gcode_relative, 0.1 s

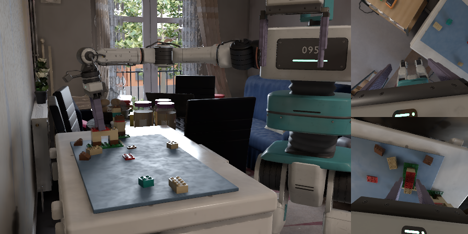R 302 -701 94, -11 9 -99, -62 -78 0, 46. L 373 -15 340, 0 0 -100, 0 -100 0, 128. Base. Camera 1314 152 371, -87 -46 -19, -47 88 0

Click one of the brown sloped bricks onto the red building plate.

T1 G91 G1 X13.4 Y5.2 Z5.3 A-1.4 B-1.7 C-2.7 S45.6
